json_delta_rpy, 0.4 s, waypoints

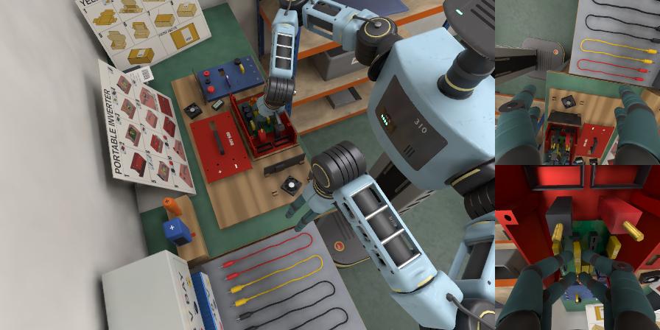R 353 -307 74, 3 -38 -92, 100 1 3, 10, tips 18 -13 130, 19 13 131, -19 9 130, -19 -9 130. L 378 94 232, 0 0 -100, 98 18 0, 112, tips 19 66 131, 19 -66 131, -19 -66 131, -19 66 131. Base. Camera 563 249 896, -9 -43 -90, -94 33 -6

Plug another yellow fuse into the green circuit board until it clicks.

{"right": {"position": {"x": 0.0, "y": 0.0, "z": 8.0}, "rotation": {"roll": 0.3, "pitch": 1.3, "yaw": 0.2}, "thumb": {"thumb_x": 0.0, "thumb_y": 0.0, "thumb_z": 1.0}, "index": {"index_x": 0.0, "index_y": 0.3, "index_z": -0.1}, "middle": {"middle_x": 0.0, "middle_y": 5.6, "middle_z": 1.0}, "ring": {"ring_x": 0.0, "ring_y": -5.6, "ring_z": 1.0}}, "left": {"position": {"x": 0.0, "y": 0.1, "z": 0.0}}, "base": {"forward": -0.3, "left": -0.2, "turn_left": 0.0}}
